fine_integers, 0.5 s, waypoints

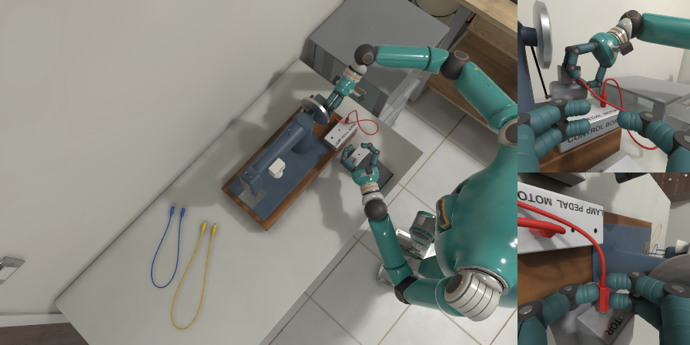R 618 -158 943, 17 74 -64, 12 63 76, 6, tips 0 -13 128, 12 9 130, -12 11 130. L 483 -101 937, 63 -78 2, -78 -63 -1, 27, tips 0 22 129, 12 -21 131, -12 -22 131. Base. Camera 472 492 2295, 19 -25 -95, -89 -45 -6
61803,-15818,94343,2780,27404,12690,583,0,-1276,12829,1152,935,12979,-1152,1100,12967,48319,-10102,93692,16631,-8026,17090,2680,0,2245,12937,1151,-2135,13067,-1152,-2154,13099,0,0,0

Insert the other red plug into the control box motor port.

63373,-16475,94590,2962,27163,12539,0,0,78,12031,1151,-214,12379,-1152,-52,12367,48365,-10108,93666,16636,-8027,17085,2666,0,2237,12939,1151,-2124,13075,-1152,-2143,13107,13,16,0
